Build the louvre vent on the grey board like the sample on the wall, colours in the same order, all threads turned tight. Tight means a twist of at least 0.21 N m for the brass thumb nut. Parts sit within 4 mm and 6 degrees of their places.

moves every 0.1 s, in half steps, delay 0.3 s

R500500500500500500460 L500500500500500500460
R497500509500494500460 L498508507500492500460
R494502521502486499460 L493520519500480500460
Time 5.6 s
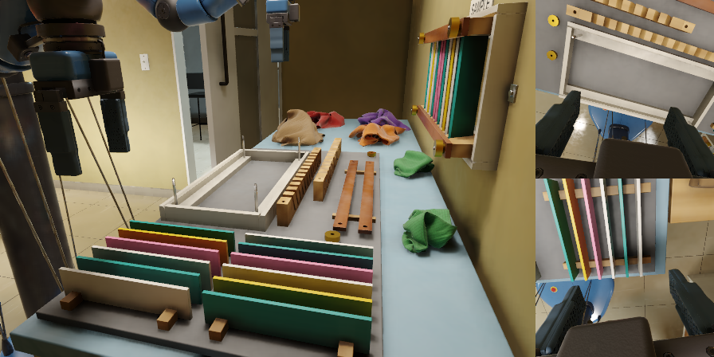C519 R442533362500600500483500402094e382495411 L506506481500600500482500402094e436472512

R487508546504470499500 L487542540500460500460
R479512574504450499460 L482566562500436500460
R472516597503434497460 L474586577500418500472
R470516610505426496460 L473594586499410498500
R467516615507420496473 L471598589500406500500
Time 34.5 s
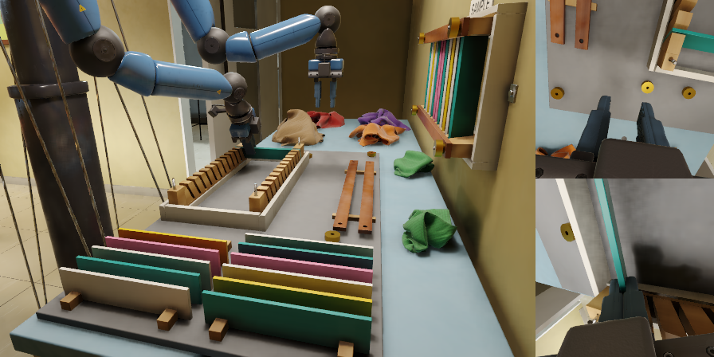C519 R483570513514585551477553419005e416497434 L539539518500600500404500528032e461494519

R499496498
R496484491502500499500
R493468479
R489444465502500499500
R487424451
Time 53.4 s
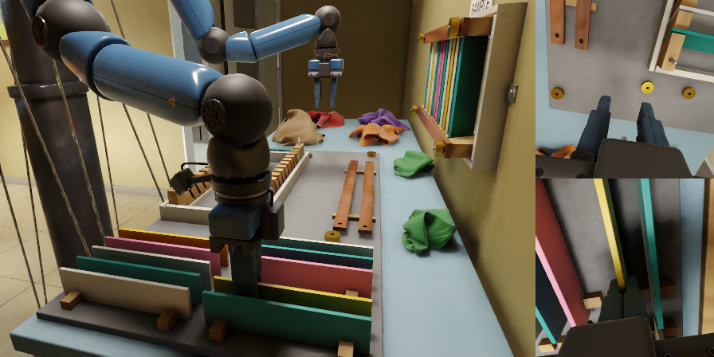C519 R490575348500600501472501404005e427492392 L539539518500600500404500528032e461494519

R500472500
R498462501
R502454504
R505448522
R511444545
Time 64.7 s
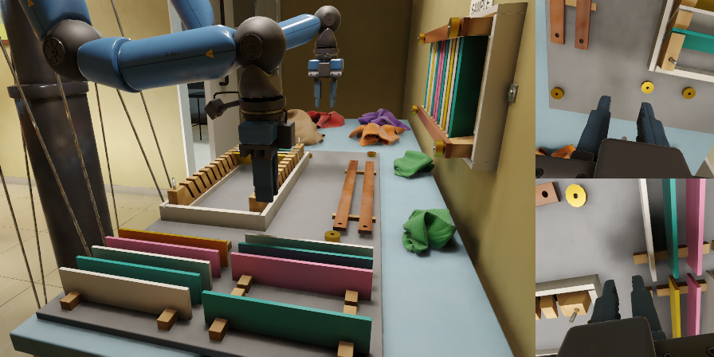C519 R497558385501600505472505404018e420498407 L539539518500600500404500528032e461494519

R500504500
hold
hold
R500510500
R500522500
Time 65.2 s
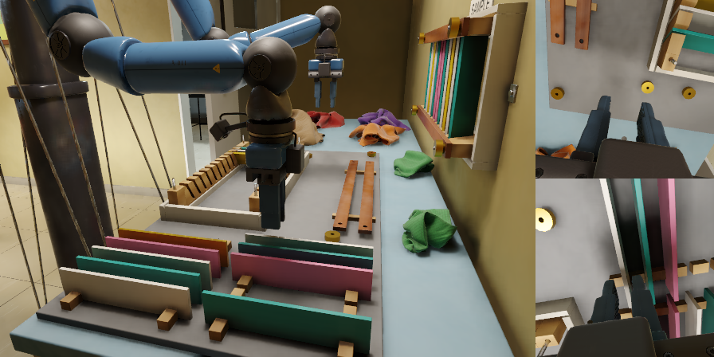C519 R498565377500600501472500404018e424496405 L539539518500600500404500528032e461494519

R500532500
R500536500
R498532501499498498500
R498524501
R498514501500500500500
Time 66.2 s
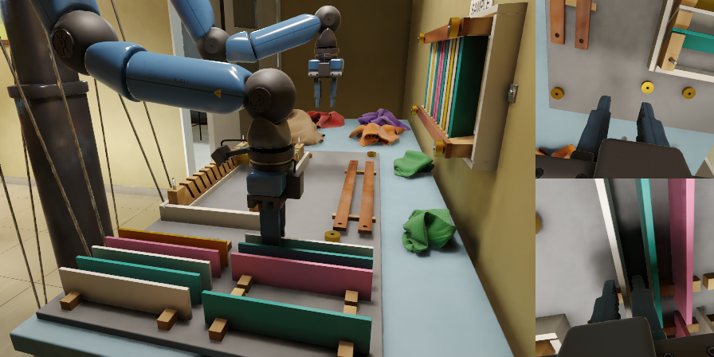C519 R498574378500600500472500404018e426495404 L539539518500600500404500528032e461494519

hold
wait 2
R498498501
R498484501
R500462500
R500432500
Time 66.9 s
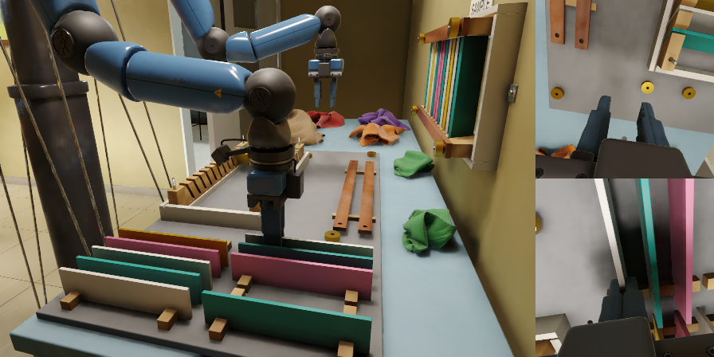C519 R498574378500600500472500404005e426495404 L539539518500600500404500528032e461494519

R500410504
R495408524504500498500
R487422549508500499500
R479452577513500499500
R476482600516500497500
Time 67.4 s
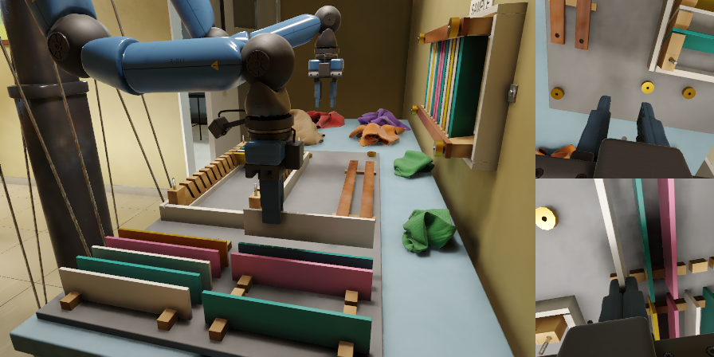C519 R498561378501600500472500404005e423496405 L539539518500600500404500528032e461494519

R474500610515500495500
R474504610517500495500
R474506610517500495500
R472506611518500496500
R474506610518500496500
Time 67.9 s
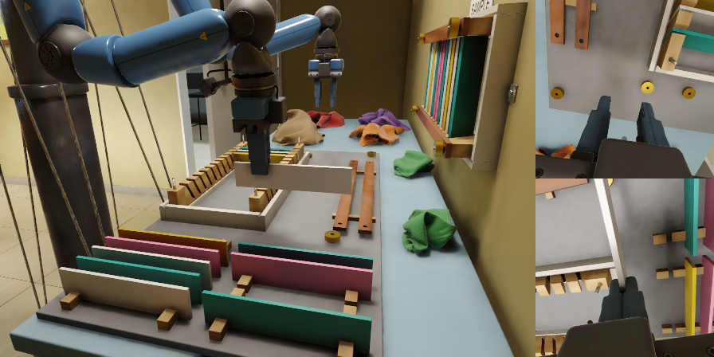C519 R494549397503599510472510404005e414500411 L539539518500600500404500528032e461494519

R474506610517500495500
R474506610517500495500
R474504610519500494500
R474504610519500494500
R474504610518500496500
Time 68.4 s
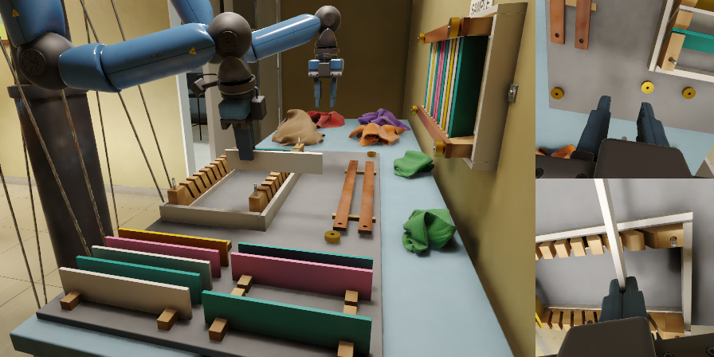C519 R486551430508596526473527407005e402502416 L539539518500600500404500528032e461494519

R474504610518500496500
R474506610517500495500
R475510607517500495500
R480514598515500495500
R487518571512500497500
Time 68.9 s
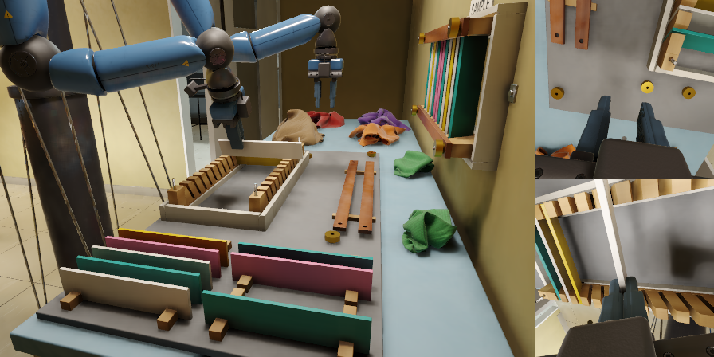C519 R478552460512590541475543413005e394502416 L539539518500600500404500528032e461494519

R495520544
R500514520
hold
hold
hold
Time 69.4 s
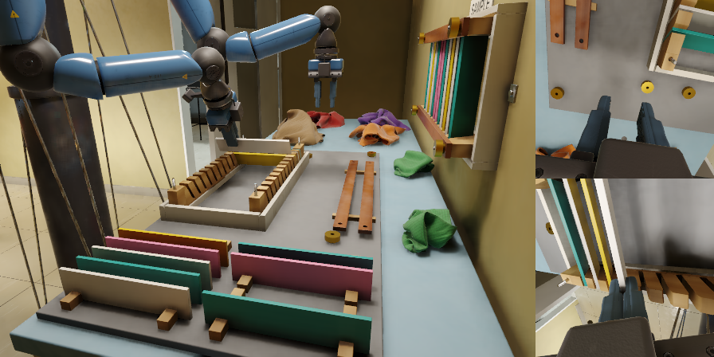C519 R474557482514585551476553418005e394502416 L539539518500600500404500528032e461494519

R503510507
R506522515
R510534522
R509544526
R506540524
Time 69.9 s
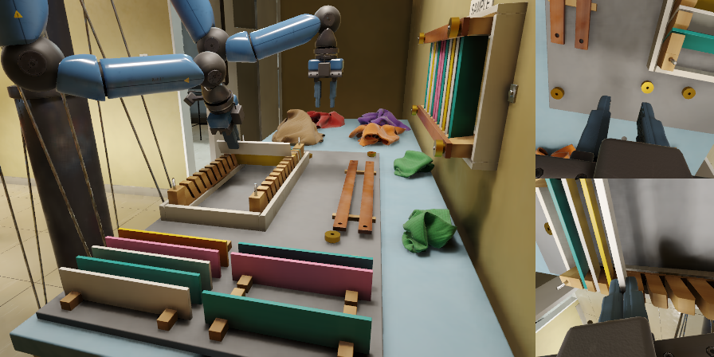C519 R474559484514585551476553418005e395502417 L539539518500600500404500528032e461494519

R505528517
R503520512
R502516510499500498513
hold
R498502501
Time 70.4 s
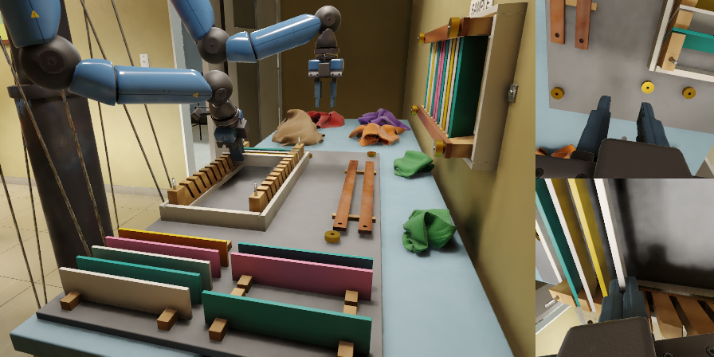C519 R477569490514585551476553418005e400502420 L539539518500600500404500528032e461494519

R500500500
R500500500
hold
R499498498
R497486493503500501500
R495472483504500500500
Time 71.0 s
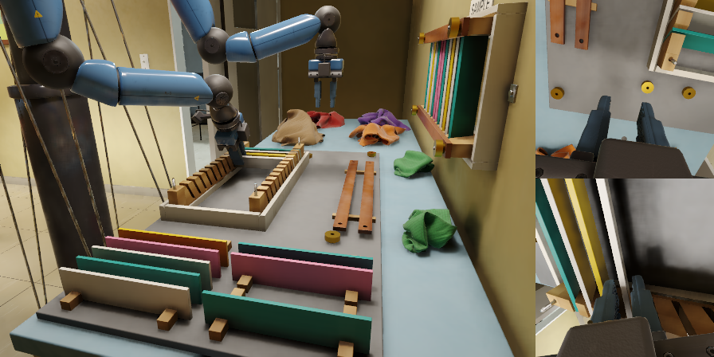C519 R477570491515585550477553418018e401502421 L539539518500600500404500528032e461494519

R490448467
R487428455
R489424444498500501500
R492430432496500502500
R501454417492500501500
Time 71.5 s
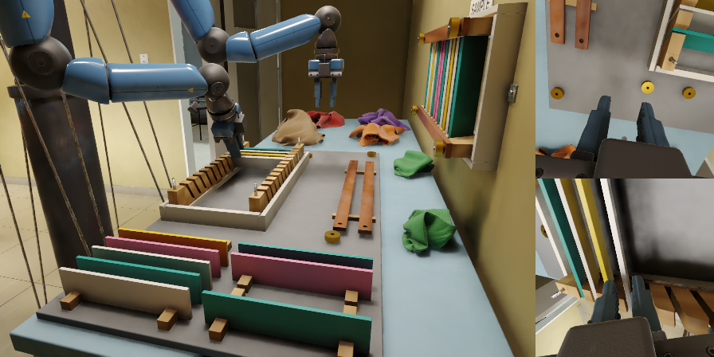C519 R475562485515584552477554419018e397502418 L539539518500600500404500528032e461494519

R511478406488500503500
R519500398486500504500
R524514396485500505500
R525520397483500505500
R524520396483500505500
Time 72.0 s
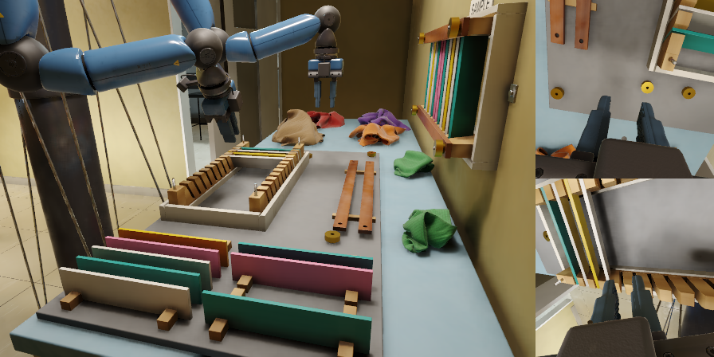C519 R475549463514587547476549416018e390502415 L539539518500600500404500528032e461494519

R524518396483500505500
R524518396483500505500
R524518396482500504500
R524520396482500504500
R524518396483500505500
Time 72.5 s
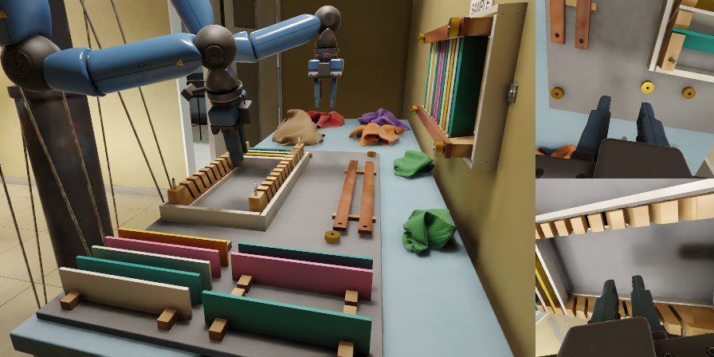C519 R482554435509594534474535410018e395502416 L539539518500600500404500528032e461494519

R524518396483500505500
R524518396483500505500
R524518396483500505500
R524516396482500504500
R524516396484500503500
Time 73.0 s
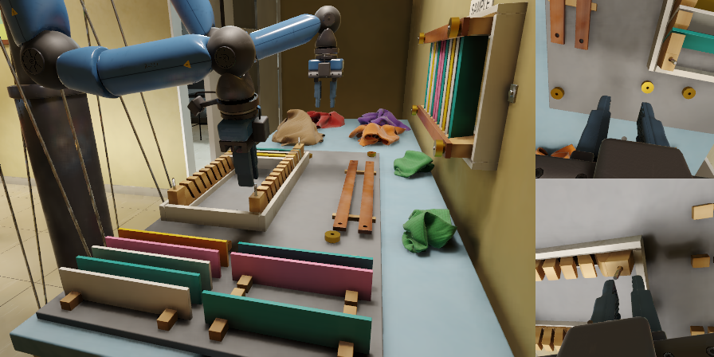C519 R488559407505598519473520406018e406501413 L539539518500600500404500528032e461494519

R523516398485500505500
R522514405485500505500
R516510427488500503500
R510506454492500501500
R504502479
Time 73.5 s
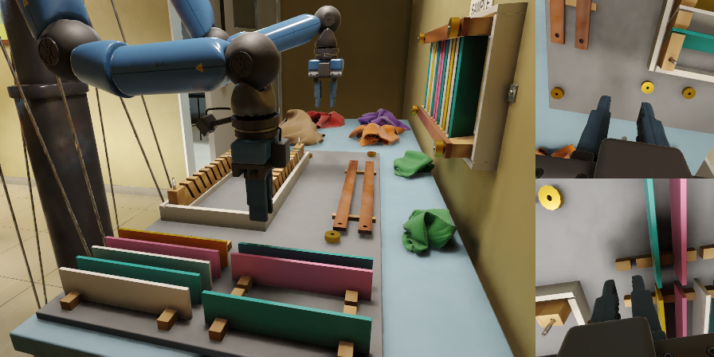C519 R494563379501600505472505404018e419498406 L539539518500600500404500528032e461494519

hold
hold
hold
hold
R502510499
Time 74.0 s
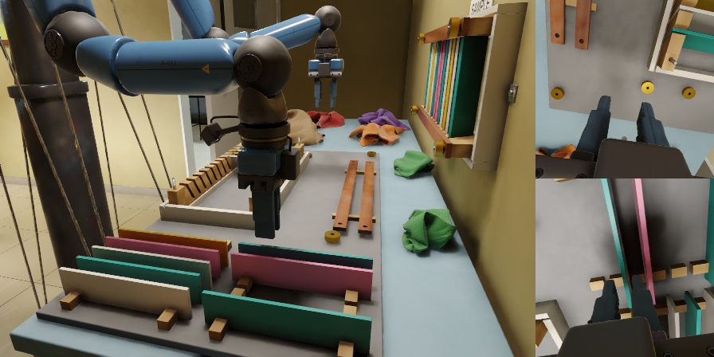C519 R496564370500600500472500404018e424496402 L539539518500600500404500528032e461494519

R502522499
R500532500
R498538501
R498534501
R500524500
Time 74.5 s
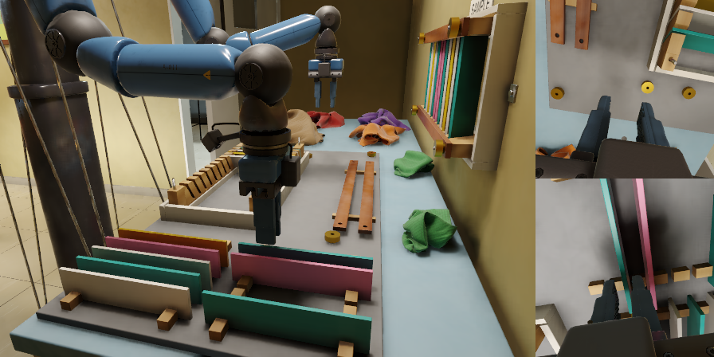C519 R497568370500600500472500404018e424496402 L539539518500600500404500528032e461494519

hold
R500502500
R500500500497500499482
hold
R500498500500500500500
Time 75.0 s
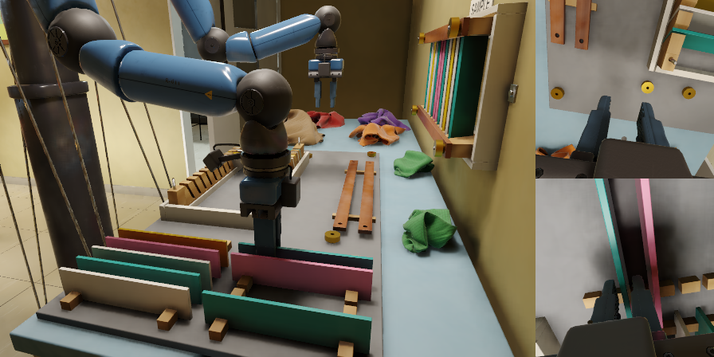C519 R496574370500600500472500404018e426495401 L539539518500600500404500528032e461494519

R500498500
hold
hold
R500498500
R500484500
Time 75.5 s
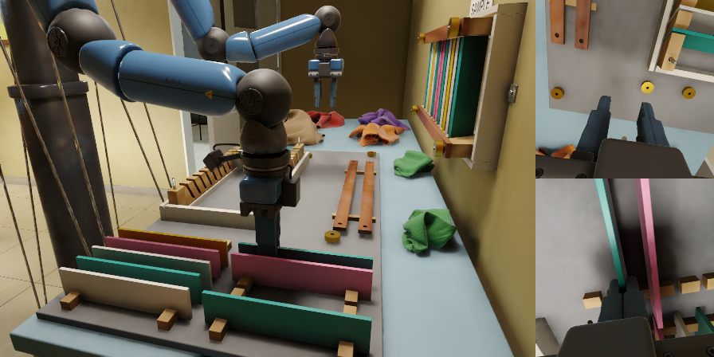C519 R496574370500600499472500404005e426495402 L539539518500600500404500528032e461494519

R500462500
R499432503
R498410505
R493408525504500500500
R487422549508500499500
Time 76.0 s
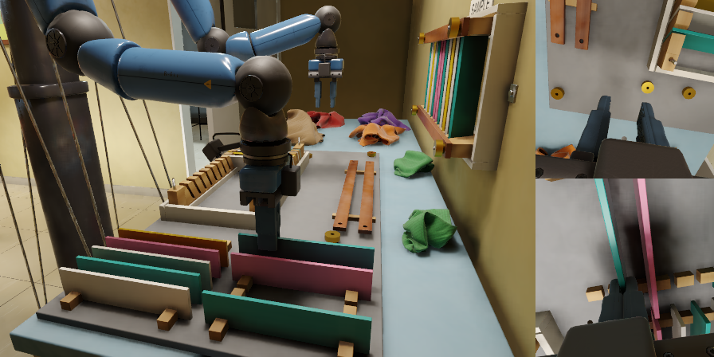C519 R497568370500600499472500404005e425495402 L539539518500600500404500528032e461494519

R480454579512500497500
R475482598516500497500
R473500608518500496500
R473506612517500495500
R473506612517500495500
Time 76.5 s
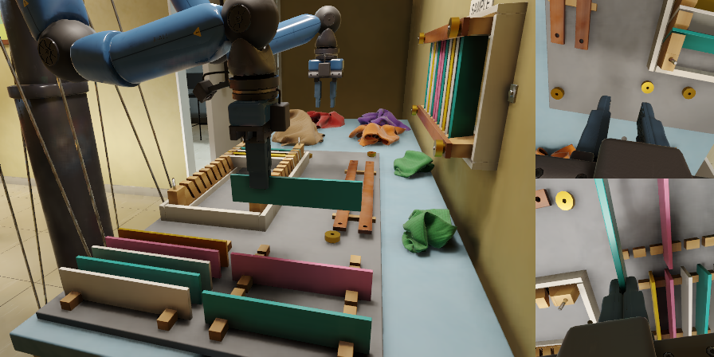C519 R493549383502600506472506404005e418498406 L539539518500600500404500528032e461494519

R474506610518500496500
R474506610518500496500
R474506610517500495500
R474506610519500494500
R474506610519500494500
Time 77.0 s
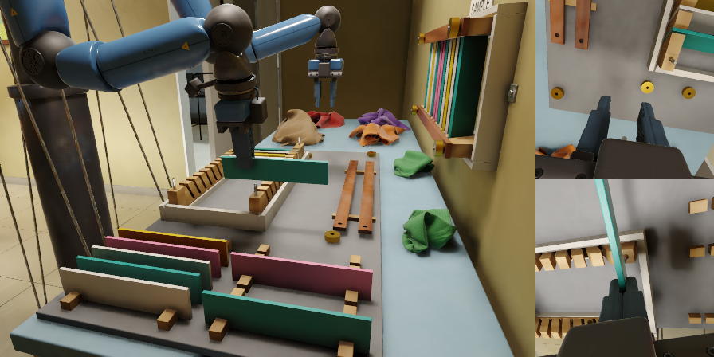C519 R486551413506598521473522406005e405501414 L539539518500600500404500528032e461494519

R472506611517500495500
R472506611518500496500
R472506611520500496500
R474506610519500494500
R477510606517500495500
